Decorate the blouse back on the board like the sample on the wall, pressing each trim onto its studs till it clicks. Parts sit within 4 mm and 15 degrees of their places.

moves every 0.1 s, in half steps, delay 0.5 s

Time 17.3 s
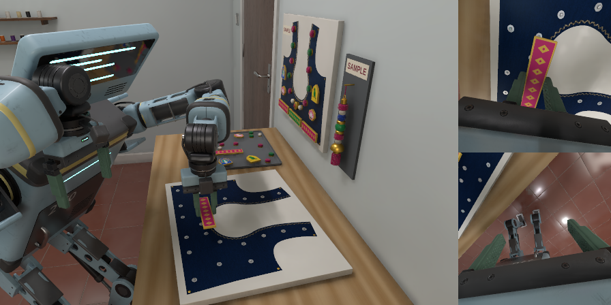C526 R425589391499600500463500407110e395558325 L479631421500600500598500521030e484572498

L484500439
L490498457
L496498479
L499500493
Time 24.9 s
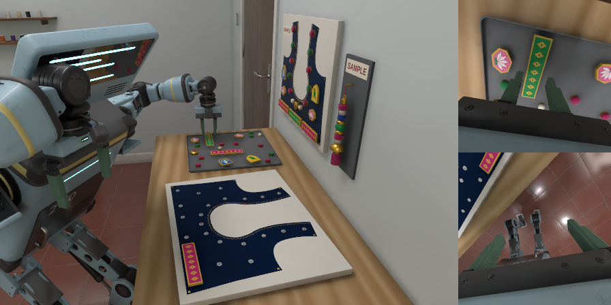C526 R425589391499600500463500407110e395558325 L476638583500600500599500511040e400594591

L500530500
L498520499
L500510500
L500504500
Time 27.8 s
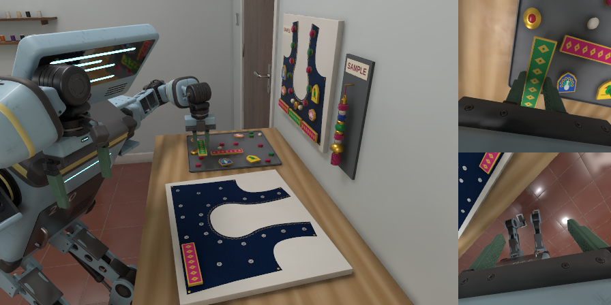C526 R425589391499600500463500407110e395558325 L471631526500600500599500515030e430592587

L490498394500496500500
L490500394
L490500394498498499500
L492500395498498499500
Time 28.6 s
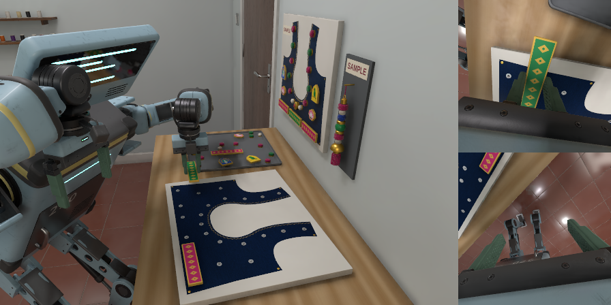C526 R425588391499600500463500407110e395558325 L466631482500600501598500518030e472593557

L492500395498496499500
L491500406
L493500417
L496500438498498499500
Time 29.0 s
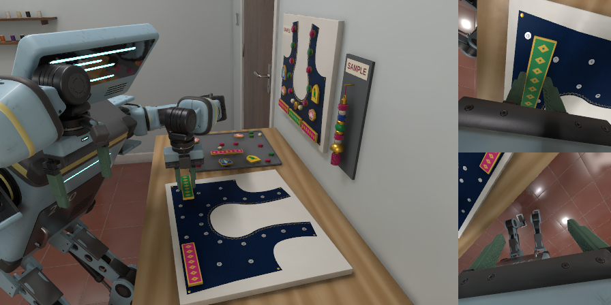C526 R425589391499600500463500407110e395558325 L464631456500600501598500520030e486591525

L498500458
L499500480
L500500496
L500500500
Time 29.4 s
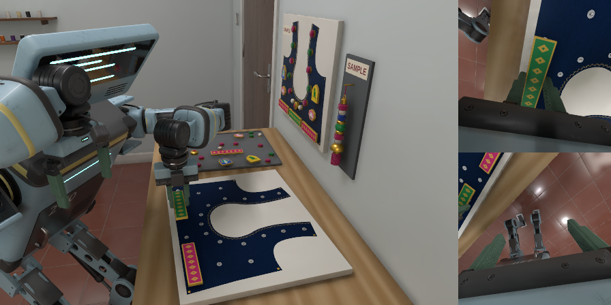C526 R425589391499600500463500407110e395558325 L461632436500600501597500522030e488591507

hold
L502500501
L512504507
L523512512
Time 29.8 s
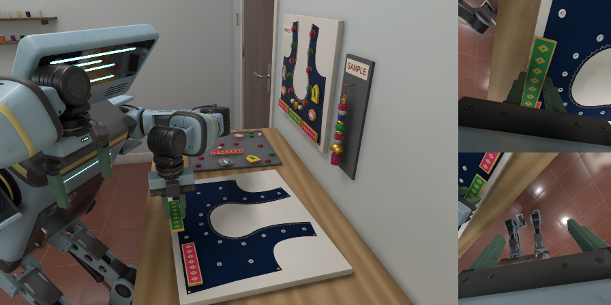C526 R425589391499600500463500407110e395558325 L461632426500600500597500523030e487591498

L521524511
L516532509e501512513
L508532506e501508513
L503528503e499512502
L500522500
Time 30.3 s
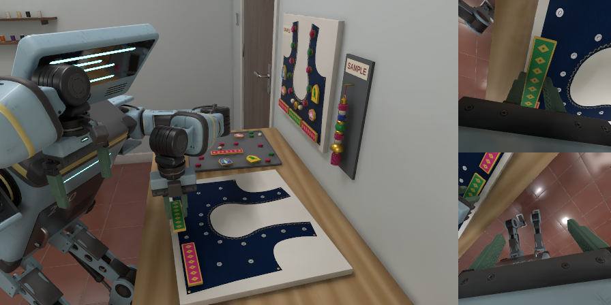C526 R425588391499600500463500407110e395558325 L463633428500600500597500523030e488591500

L500518500
L500520500
L499530502
L499534502
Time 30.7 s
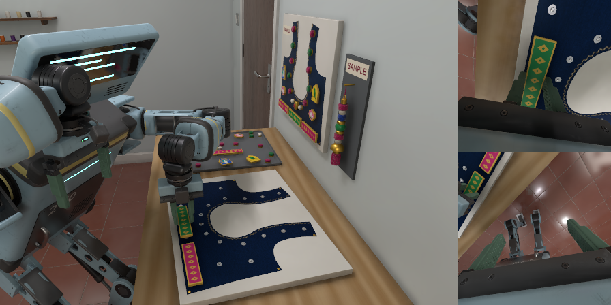C526 R425588391499600500463500407110e395558325 L465640429500600500597500523030e488594502

L499532502
L499518502
L499502502
L499498502
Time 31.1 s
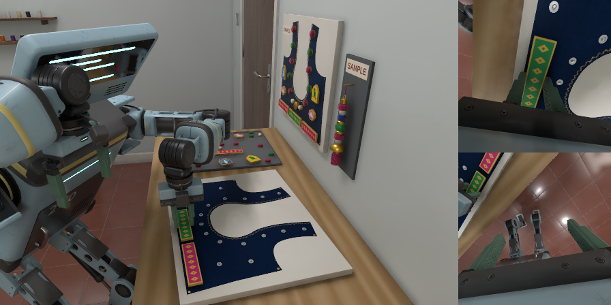C526 R425588391500600500463500407110e395558325 L466641429500600499597500523030e488596503

hold
hold
hold
L499496502
L499494502
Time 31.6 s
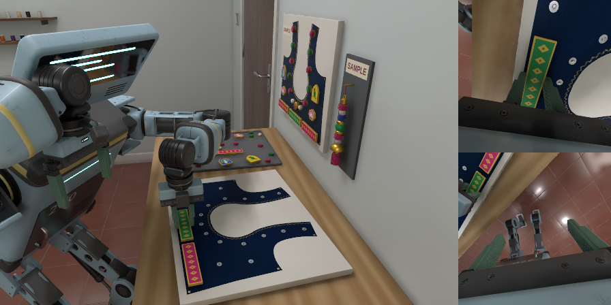C526 R425589391499600500463500407110e395558325 L466641429500600499597500523030e488596503

hold
hold
L499494502502500501510
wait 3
L501492498
L500476500
L503466514500496500500
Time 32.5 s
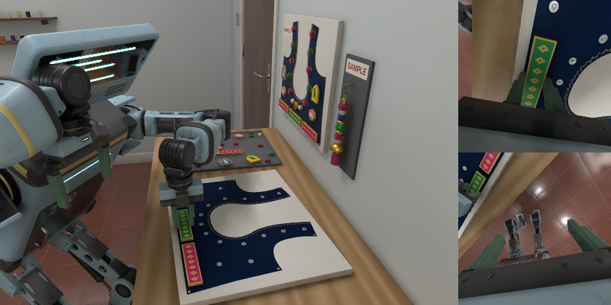C526 R425588391499600500463500407110e395558325 L466641429500600499597500523039e488595503

L508462538500486500500
L516470567500476500500
L522482589500468500500
L523494601500466500500
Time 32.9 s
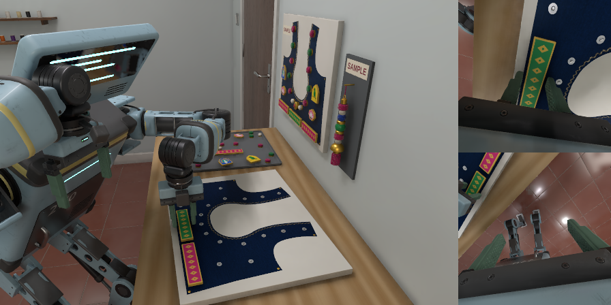C526 R425589391499600500463500407110e395558325 L466639429500600500597500523040e488594502

L524498603500466500500e479496615
L524500603502466501500
L526500604502466501500
L525502601499466502500
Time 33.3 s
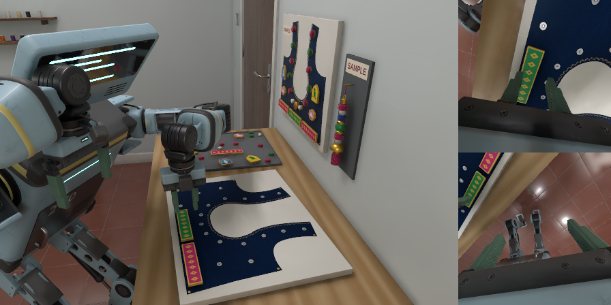C526 R425589391499600500463500407110e395558325 L468632440500600500593500536040e488591516

L524500603500466500500
L524500605502466501500
L524500603502466501500
L527500602500466500500
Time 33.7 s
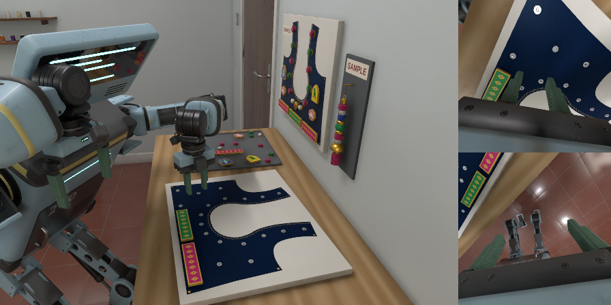C526 R425589391499600500463500407110e395558325 L474631462500600500581500559040e481592541

L526500604500466500500
L524500603500466500500
L525500601500466500500
L524504603502464501500
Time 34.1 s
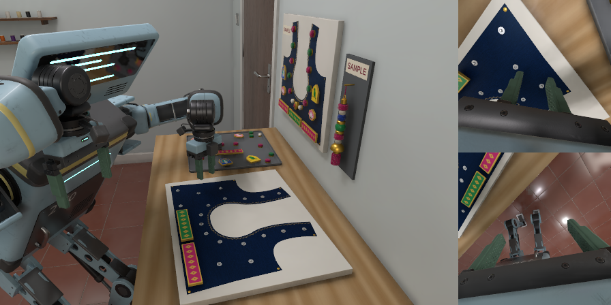C526 R425589391499600500463500407110e395558325 L479632483500600500565500576040e471593558

L524508603503466499500
L524512603501466498500
L524518603500466500500
L500500500500500500500
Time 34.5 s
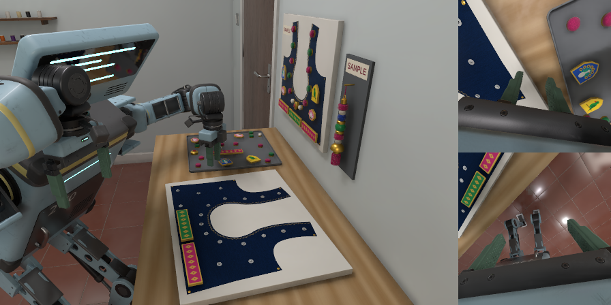C526 R425589391499600500463500407110e395558325 L485631508500600499539501592040e450593578

hold
hold
hold
hold
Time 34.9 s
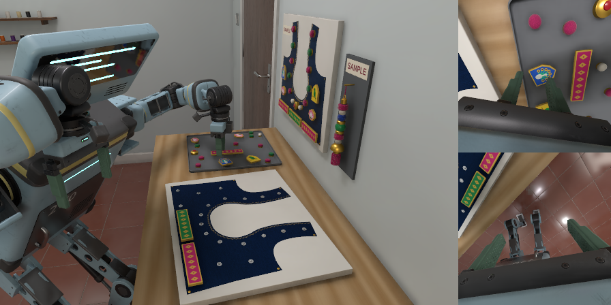C526 R425589391499600500463500407110e395558325 L490633528500600500517500599040e439593584

R501500498 L501500503
R501506487 L506502522500492500500
R500510478 L509504545500484500500
R500516468 L513506562500480500500
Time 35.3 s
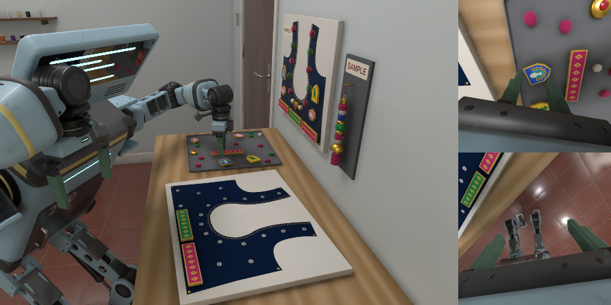C526 R426589390499600500463500407110e395558325 L491633528500600500517500599040e438593584

R501520455 L516508567500476500500
R501522451 L514512564502476501500
R502522453 L513514557502478501500
R503518462 L510512543500482500500
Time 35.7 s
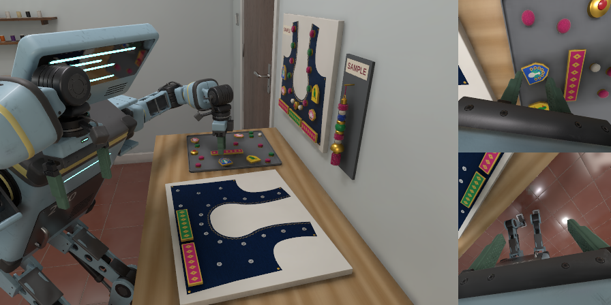C526 R426589390499600500463500407110e395558324 L491633530500600500514500599040e437593585

R501512472e479510489 L507510529500488500500
R500506485 L503506514500494500500
hold
hold
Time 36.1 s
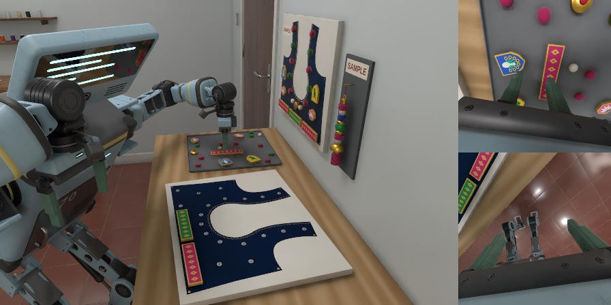C526 R426594379499600501463500407110e388566317 L495636546500600500495500600040e430591587

hold
hold
L500516500
L497532501e495504502
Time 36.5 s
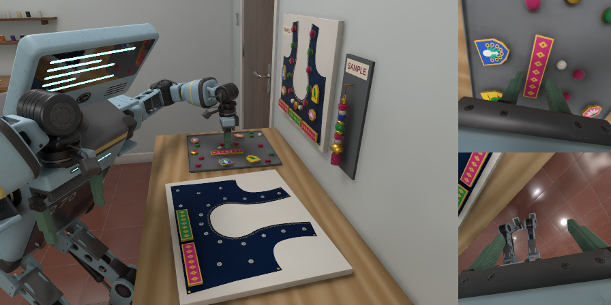C526 R426596374499600501463500407110e385568315 L496637551500600500487500599040e428591588

L497536501e495508502
L500530500
L500522500
L500510500500500500460
L500504500
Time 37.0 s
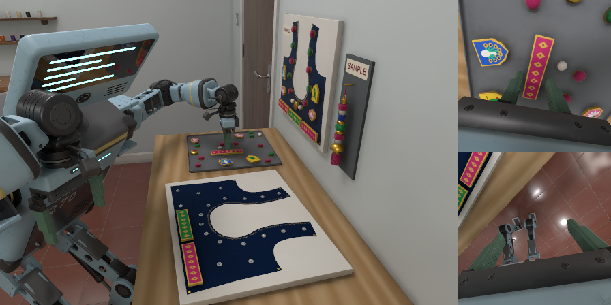C526 R426596374499600500463500407110e385568315 L496641551500600500487500599040e428591588

hold
hold
L500498500
L500486500
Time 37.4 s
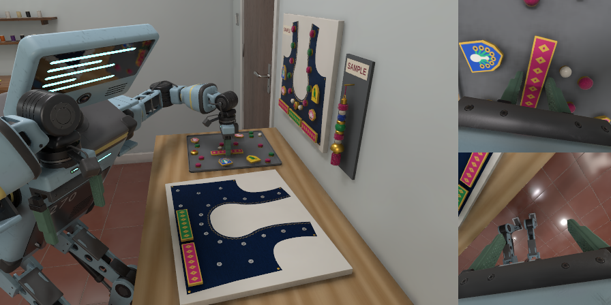C526 R426596374499600500463500407110e385568316 L496646551500600499487500599035e428592588

L499468497500502500500
L495450485500512500500
L491440468500526500500
L484450439500534500500
L475468414500540500500
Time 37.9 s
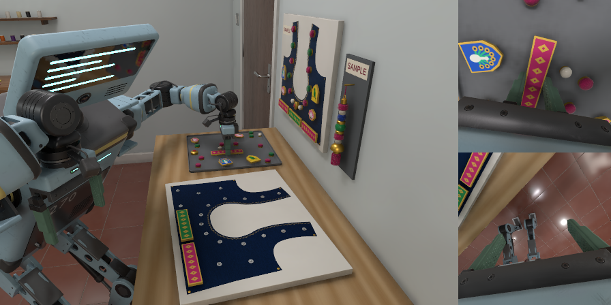C526 R426596374499600500463500407110e385568316 L496646551500600500487500599030e428592588

L471486402500542500500
L469496398500542500500
L464500399499542502500
L461500400499542502500
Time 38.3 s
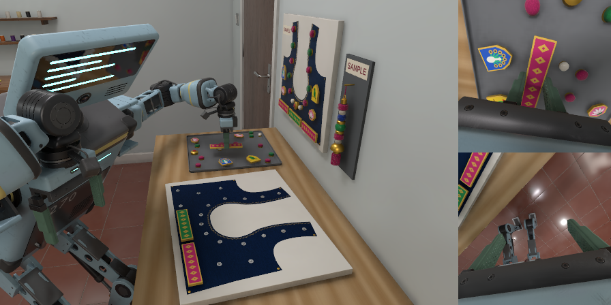C526 R426596374499600500463500407110e385568316 L495636548500600500497500600030e429592588

L459500401500542500500e567506465
L457500404500542500500e566502460
L455500405499540502500e570498451
L449500403499542502500
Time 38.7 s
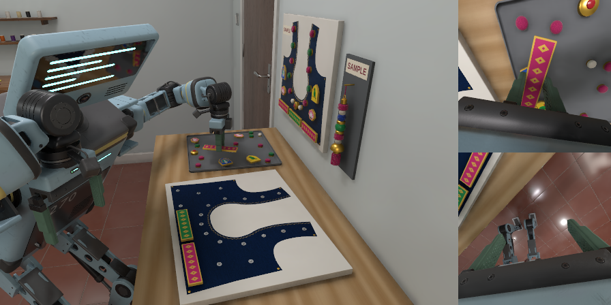C526 R426596374499600500463500407110e385568316 L488631527501600500528500596030e438593584

L448500407500542500500
L447500409500540500500
L443500407497542501500
L442500409497542501500
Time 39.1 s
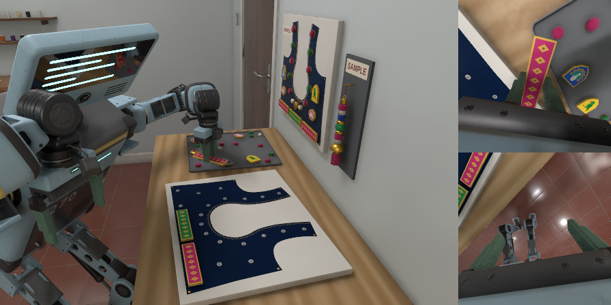C526 R426596374499600500463500407110e385568315 L478631503500600500561499579030e457594573

L447498420500540500500e557490400
L453500431500536500500
L465500449499528502500
L478500465499520502500
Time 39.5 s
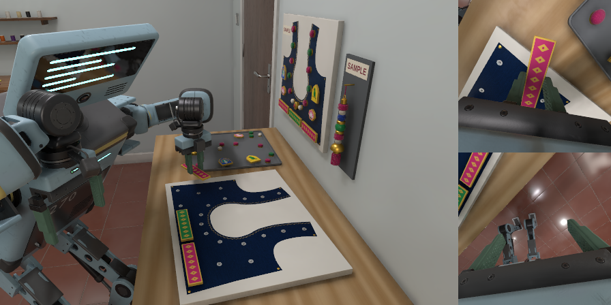C526 R426596374499600500463500407110e385568316 L467631485500600501580499560030e470594560

L488500482500512500500
L496500494
hold
hold
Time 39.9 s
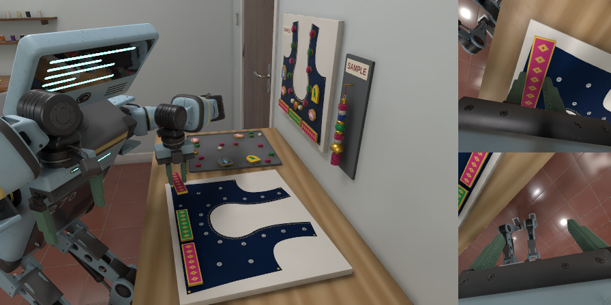C526 R426596374499600500463500407110e385568315 L455631467500600500595499532030e483593537

L513506505
L526514511500498500500
L525524513
L518532509
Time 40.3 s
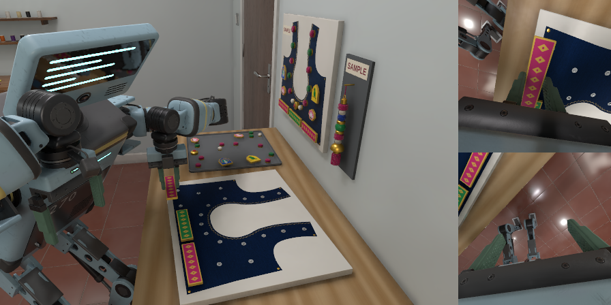C526 R426596374499600500463500407110e385568315 L452631463500600500597500522030e485593530

L509534504
L502528501
L500520500
L500516500
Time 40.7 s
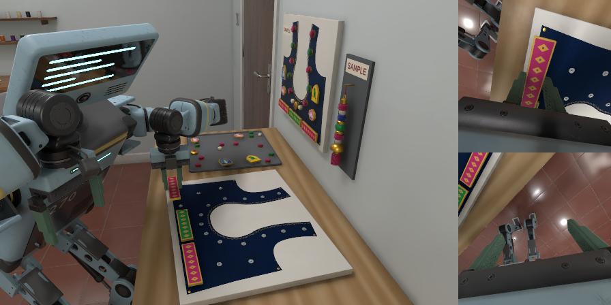C526 R426596374499600500463500407110e385568315 L455633464500600500597500523030e484596534

L500522500
L500532500
L500536500
L500534500
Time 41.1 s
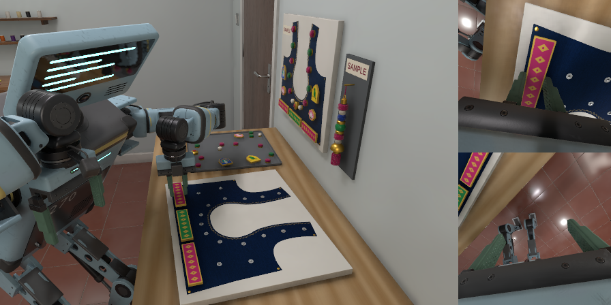C526 R426596374499600500463500407110e385568315 L457639465500600500597500523030e483599536

L499518502
L499502502
L500498500
hold
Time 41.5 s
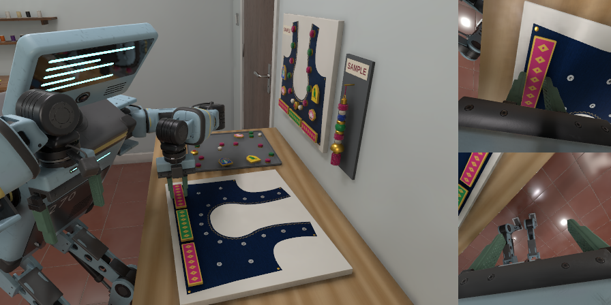C526 R425596374500600500463500407110e385568315 L457641465501600500597499523031e483600536

hold
hold
R500500500 L500496500
L500494500
